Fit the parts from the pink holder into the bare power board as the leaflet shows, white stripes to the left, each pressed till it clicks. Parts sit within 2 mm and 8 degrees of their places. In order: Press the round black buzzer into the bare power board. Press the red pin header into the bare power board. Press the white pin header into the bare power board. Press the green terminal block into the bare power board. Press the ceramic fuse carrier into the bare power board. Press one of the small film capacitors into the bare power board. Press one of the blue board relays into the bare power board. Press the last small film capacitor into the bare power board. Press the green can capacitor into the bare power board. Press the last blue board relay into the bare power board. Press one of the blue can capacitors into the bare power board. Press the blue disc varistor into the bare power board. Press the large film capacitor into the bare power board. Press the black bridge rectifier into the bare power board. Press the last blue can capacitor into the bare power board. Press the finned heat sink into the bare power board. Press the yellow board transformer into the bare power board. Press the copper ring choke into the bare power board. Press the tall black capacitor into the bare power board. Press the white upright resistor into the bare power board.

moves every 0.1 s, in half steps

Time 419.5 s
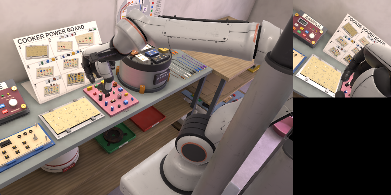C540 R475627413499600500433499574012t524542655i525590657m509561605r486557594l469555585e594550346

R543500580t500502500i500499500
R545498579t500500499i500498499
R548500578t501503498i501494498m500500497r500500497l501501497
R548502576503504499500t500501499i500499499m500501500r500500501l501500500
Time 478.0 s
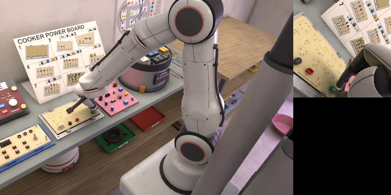C540 R464684445527593523435500576000t521551676i523580678m509565589r486561579l468559572e533544377

R516460515499500502500m500500507r500497509l501498504
R529468530498500506500m500499506r500498507l501497508
R541484545495500509500m500496507r500499504l501498504
R553494558493500512500m499497507r500498505
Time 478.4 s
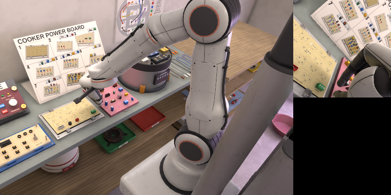C540 R470678451523595522435499576001t521550677i523583678m510562597r486558587l469556579e541542375

R562498568495500513500m499498505l501500502
R561498566495500513500m500500503r500499504
R551498558496500511500m500501503r500500503l500500502
R540502543499502508500r500501502l500500502
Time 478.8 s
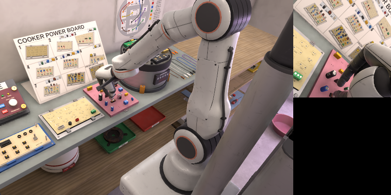C540 R481678465514598517434496575000t521550677i523583678m509560604r486556592l469556581e546541378

R526510527500502506500r500501502l500500502
R512522513m500501501l501500502
R505530504
R500526500l501499501
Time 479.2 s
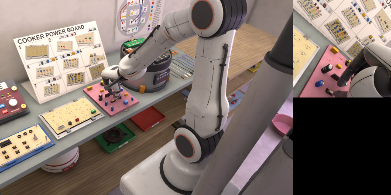C540 R485683469512598516435495576001t521550677i523583678m509562605r486557594l470556584e544542382

R499516497
R499508497
hold
hold
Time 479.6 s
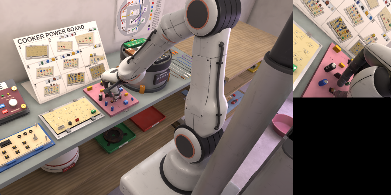C540 R485685468512598516435495576001t521550677i523583678m509562605r486557594l470555584e542543384

hold
R502502501
R504506501
R504510501500498500500
R503514499
